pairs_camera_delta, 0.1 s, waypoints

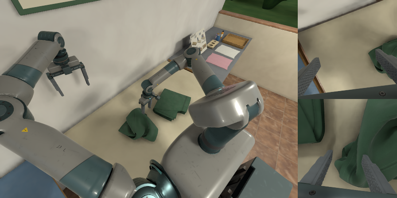R -21 85 1071, -5 66 75, -62 57 -54, 68. L -402 -61 727, -5 66 75, 77 -45 45, 128. Base. Camera 955, 5 -66 -75

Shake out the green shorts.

R: position x=-1 y=+0 z=+1 rotation rx=+0.0 ry=-0.4 rz=+0.2 grip=+7 | L: position x=+0 y=+0 z=+0 rotation rx=+0.0 ry=+0.0 rz=+0.0
